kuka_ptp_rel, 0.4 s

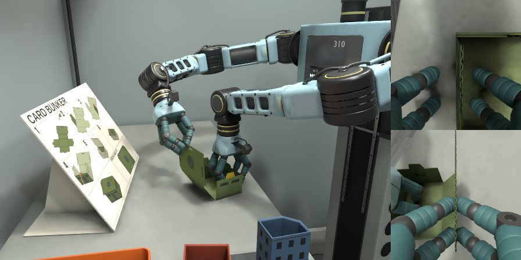R joints 80 32 -86 70 -60 70 -155, 546 -55 920, -13 63 -76, 99 11 -7, 0, tips 19 -6 130, 19 6 130, -19 6 130, -19 -6 130. L joints 78 12 -96 89 -100 81 84, 420 -22 817, -4 0 -100, 99 10 -4, 32, tips 19 24 131, 19 -25 131, -19 -25 131, -19 23 131. Torso joints 665. Base. Camera 804 670 1204, -36 -88 -29, -92 39 -2

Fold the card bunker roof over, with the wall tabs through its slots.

R: PTP_REL {A1 -0.01, A2 0.16, A3 0.06, A4 0.26, A5 0.03, A6 0.01, A7 0.00}
L: PTP_REL {A1 3.07, A2 0.86, A3 -0.78, A4 6.62, A5 -5.17, A6 0.33, A7 6.97}
L: GRIP(27.4)
L: SET_thumb({thumb_x 0.0, thumb_y -4.7, thumb_z -0.7})
L: SET_index({index_x 0.0, index_y 4.0, index_z -1.3})
L: SET_middle({middle_x 0.0, middle_y 3.1, middle_z -1.3})
L: SET_ring({ring_x 0.0, ring_y -5.7, ring_z -0.5})
